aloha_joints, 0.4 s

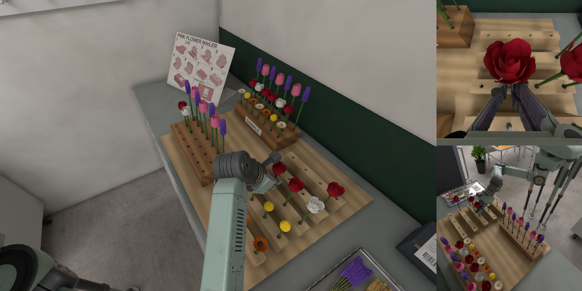R joints 54 93 -71 106 -113 83 51, 851 -10 105, 64 1 -77, 1 -100 0, 5. Torso joints 590. Base. Camera 549 -226 645, 31 60 -74, 88 -47 -2
[0.934, 1.625, -1.232, 1.851, -1.971, 1.441, 0.889, 0.05, 0.590, 0.000, 0.000, 0.000]

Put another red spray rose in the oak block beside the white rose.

[0.931, 1.638, -1.220, 1.842, -1.957, 1.449, 0.884, 0.04, 0.590, 0.000, 0.000, 0.000]
